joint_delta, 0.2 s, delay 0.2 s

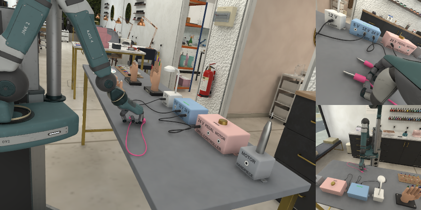R joints -76 14 141 -16 28, 138 429 -4, -25 18 -95, 59 80 0, 0, tips 17 34 106, 19 50 108, 6 43 73. Torso joints 492. Base. Camera 843 -116 396, -68 66 -32, 65 75 14

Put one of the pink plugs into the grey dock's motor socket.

R505450492561501500t501510495i502490494m500500496 B500500500
